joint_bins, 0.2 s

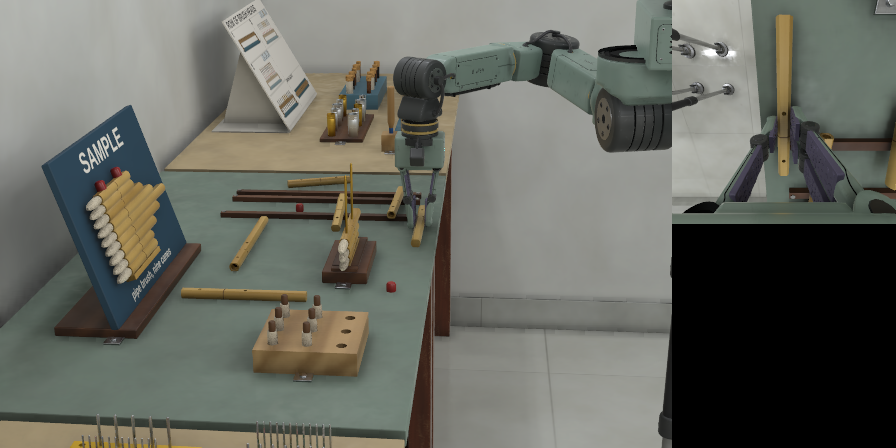R joints 76 94 -83 131 -82 92 -34, 580 -62 841, 0 0 -100, 100 0 0, 15. Torso joints 618. Base. Camera 453 1819 1460, 14 -94 -32, -99 -14 -2

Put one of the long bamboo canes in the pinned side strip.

128 131 134 127 134 130 128 0 128 128 128 128
